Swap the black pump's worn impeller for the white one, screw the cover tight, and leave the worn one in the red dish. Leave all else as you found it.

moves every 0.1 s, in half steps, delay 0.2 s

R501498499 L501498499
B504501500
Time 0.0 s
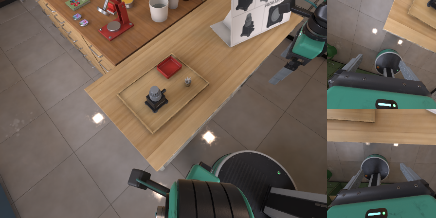C567 R588596326501600500555499584110e661555380 L510600239500600500554500584110e510557146

B514505500
B527509500
B538513500
B543515500
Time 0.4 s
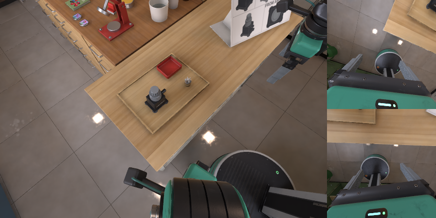C567 R583596327500600500555500584110e655555382 L505599240499600500554501584110e503557148

B542514500
B537512500
B527509500
B514505500
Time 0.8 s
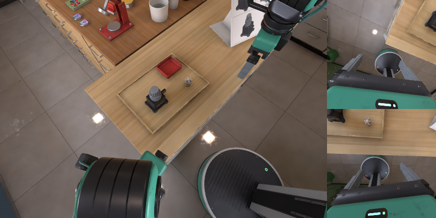C567 R562597332501600500555499584110e636555387 L484600245500600500554500584110e485557153

hold
hold
hold
hold
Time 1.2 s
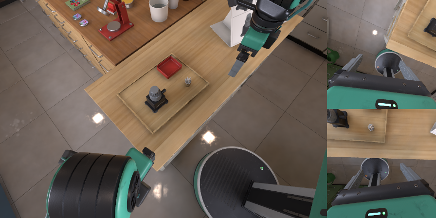C567 R560596332501600500555499584110e633555387 L482599246499600500554500584110e481556153

hold
hold
hold
hold
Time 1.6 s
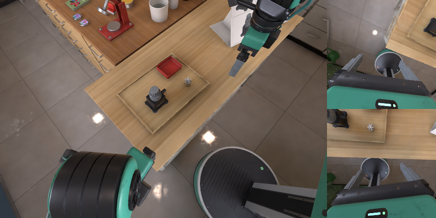C567 R559597333501600500555499584110e632555387 L481600246500600500554500584110e481557154

hold
R489500497500520500500 L508510517505502506500
R475500496499544501497 L515522540511504515500
R459500494499568501500 L523534563516508523500
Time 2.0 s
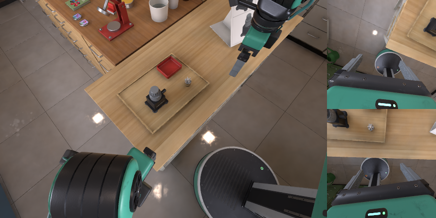C567 R559596333501600500557499582110e633555387 L481600246499600500554500584110e481557153

R451500493500586500500 L530544583521510529500
R447502492500594500500e448486488 L533548592525510534500
R442502490500598500497 L534550594528510534500
R442500490500600500500 L535550595528510534500
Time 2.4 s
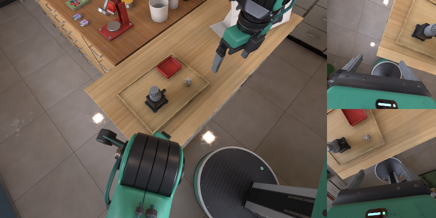C567 R548597331501600500595500531107e622553385 L487610265477596516560501580110e478561165

R442500490500598503500 L535548595527512532495e495538583
R444500492500598503500 L538548598528512531500e498538583
R444500492500598500496 L538548598530512530496
R442500490500598500500 L537546597530510530500
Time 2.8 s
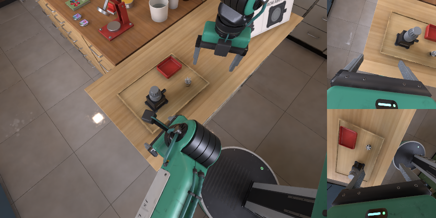C567 R534597330500600500590500456104e611551382 L494621286457582537566500575105e477570183

R442500490501600501500e452486477 L533546592528510528500e516562580
R444500492501600501500e453486475 L516544580523508522500e517552563
R442500490499598501496e452492474 L500540565518506516500e516544545
R442502490499598501500 L488530543512504510500e512530525
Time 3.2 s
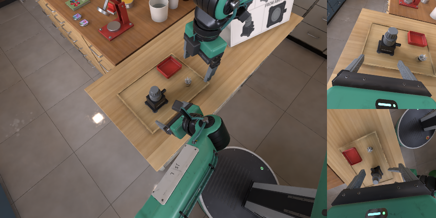C567 R521598328500600500534500406100e600548377 L500632307446564555571500570101e480582199

R442500490500600500500 L486520523505502506500
R442498490500598500500 L490510509503500503500
R442500490501598501496
R445504490501600501500 L501498499
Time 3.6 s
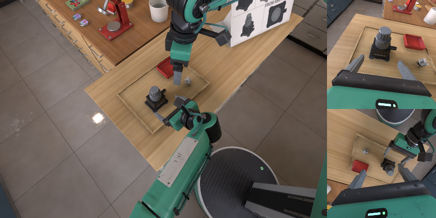C567 R508598326500600499460500408096e590547370 L498637314444557559572500569101e481587203

R447506492500600500500
R451512493500598500500
R456520494500598500494
R464530493500598500500
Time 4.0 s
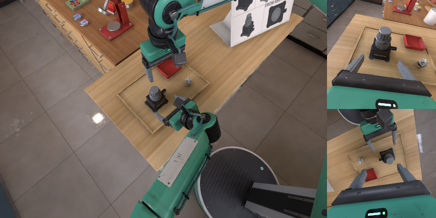C567 R496600325501600500408500461092e580546363 L498637313444557559572500569101e481587203

R471538494501596501496e473510476
R480546496501588501500
R489546497499574501500
R496540498499554501500
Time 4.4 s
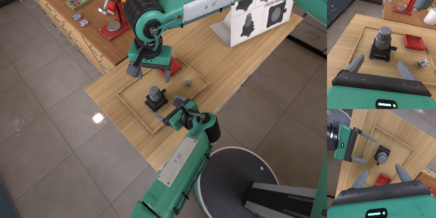C567 R488609324500600500406500533082e574548358 L498637313444557559572500569101e481587203

R500530500501538501500
R504516499500520500500
R503502497500504500497
R501496499500500500497
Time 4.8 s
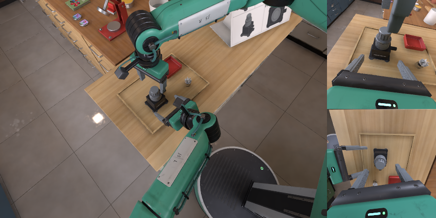C567 R488616324500600500420500560082e574552358 L498637313444557559572500569101e481587203

hold
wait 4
R504496499 L504496499
hold
hold
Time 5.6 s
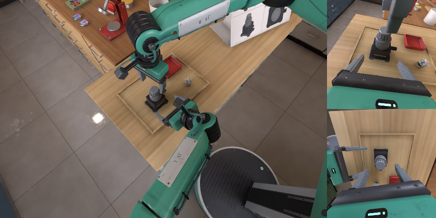C567 R487616324500600500420500560079e574551358 L498637313444557559572500569101e481587203

R503498497
hold
R501502499500500500490 L499500501500500500481
R504514499500504500500 L485510508
R506530497500510500486 L472520517500500500487
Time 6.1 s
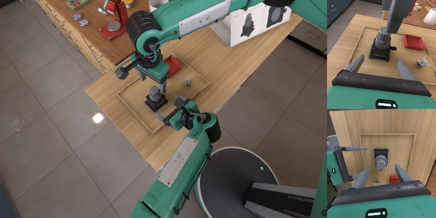C567 R488616324500600500420500560078e574551358 L498637314444557559572500569093e481587203

R506538497501512501500 L472522523
R504540499501510501500 L476522524e504504513
R504536499500508500500 L481520520
R503530500500506500500 L485514516
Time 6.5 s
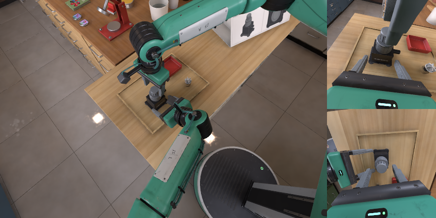C567 R488624323500600500425500566064e574555359 L491642318444558559572500569080e482588205

R501526499500506500500 L494506508500502500500
R501526499 L500500500500502500469
R501524499499504501500
R503518500 L501498499
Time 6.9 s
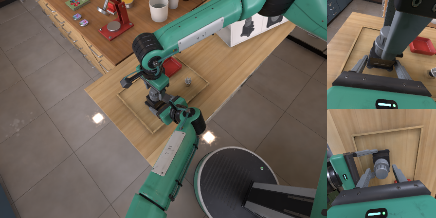C567 R488631324500600500428500569064e573559358 L489644321444558560573500568074e483589206

R503510500500502500500
hold
hold
hold
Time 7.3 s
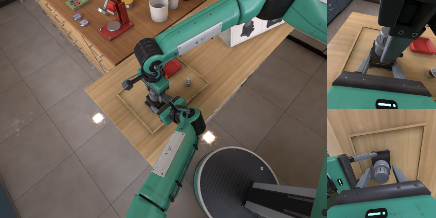C567 R488634324500600500429500570064e573560358 L489644321444558560573500568062e483589206

hold
hold
R501498499500500500470
hold
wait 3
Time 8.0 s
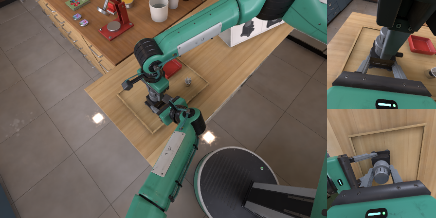C567 R488634324500600500429500570047e573560358 L489644321444558560573500568062e483589206

hold
R501498499501482501500
R501498499501460501500
R503498497501430501500 L501498499500500500500
R503498497501406501500
R503498497501396501500
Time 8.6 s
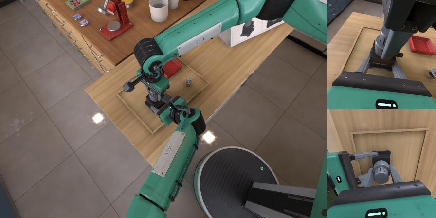C567 R488634324500600500420500560047e573561358 L489644320444557559573500569062e483589206

R503498497501394501500
R503498497501394501500
R503498497501394501500
R503498497501394501500
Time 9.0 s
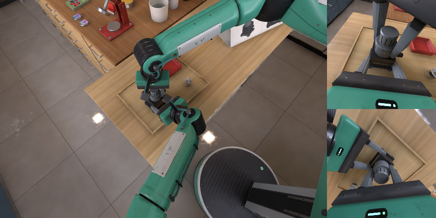C567 R488633324500600500402500478047e573562358 L489644320444557560573500569062e483589206

R504498499500394500500e496502498
R504498499500394500500
R504498499501396501500
R504498499501396501500
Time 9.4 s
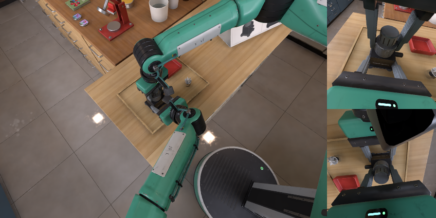C567 R488633323500600500448500414047e573562358 L489644320444557560573500568062e483589206

R504498499500394500500
R503498500500394500500
R504498499500394500500
R504498499500396503500
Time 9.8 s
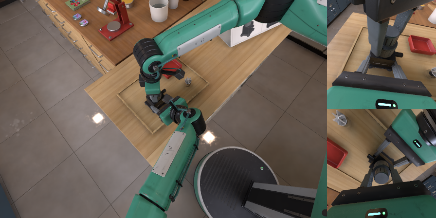C567 R488633323500600500526500403047e573563358 L489644320444557560573500568062e483589206

R503498500499396501500
R503498500500396500500
R503496500501394501500
R503496500501394501500
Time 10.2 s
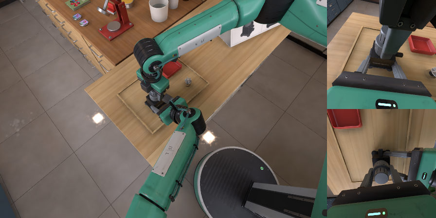C567 R488633323500600500587500452047e573564358 L489644321444558559573500568062e483589206

R503496500500394500500
R503496500500396500500
R503496500501396501500e499496499
R503496500501396501500
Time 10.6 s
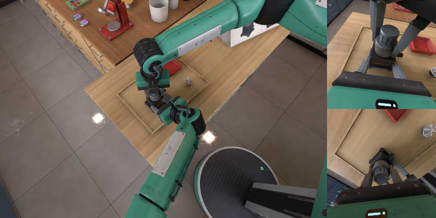C567 R488633323500600500595500531047e573565359 L489644321444558559573500568062e483589206

R501496501501396501500
R501496501501396501500
R500496500501398501500
R501496499501416501500
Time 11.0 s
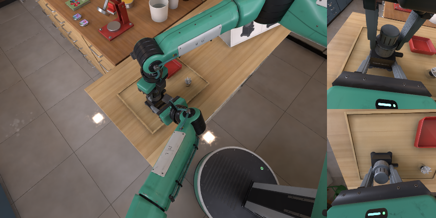C567 R488633323500600500544500590047e573564359 L489644321444558560573500568062e483589206

R501496499501442501500
R501496499500468500500
hold
L503498500
